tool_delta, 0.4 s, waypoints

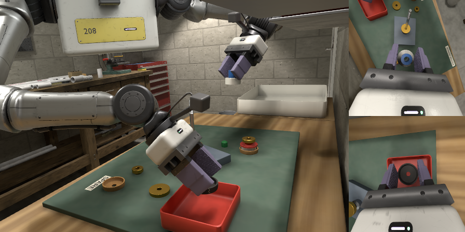R 38 213 397, 65 71 -28, -39 0 -92, 47. L 148 64 681, -61 71 -35, -50 0 87, 39. Base. Camera 306, -2 25 97, 100 8 0

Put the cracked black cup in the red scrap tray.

R493499506499500501496 L500500500500500500495
